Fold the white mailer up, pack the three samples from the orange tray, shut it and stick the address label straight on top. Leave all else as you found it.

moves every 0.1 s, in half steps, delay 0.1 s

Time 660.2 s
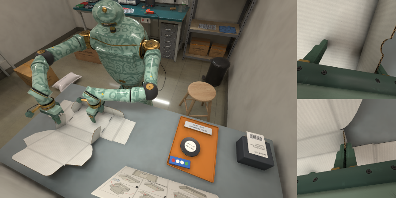C549 R370669356493598482406500535003e345613431 L417682376485598509536497593086e498631377

R513506543448500521500
R512512537442500522500
R510516531442500522500
R506524522448500521500
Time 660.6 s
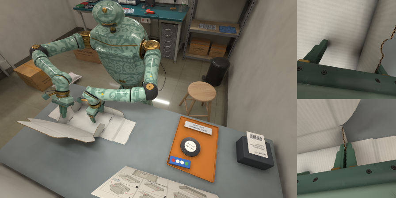C549 R374669365480581446406500535003e332611442 L417682376485598509536497593087e498632377

R503532512457500519500
R500536504475500510500
R496538498492500503500
R494538494
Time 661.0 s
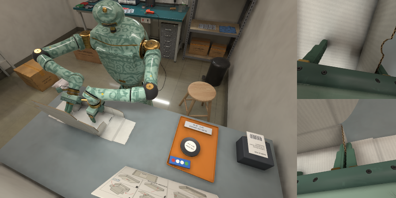C549 R375672368473561425406500534003e329619445 L417682376485598509536497593087e498632377

R494536494
R494532494
hold
hold
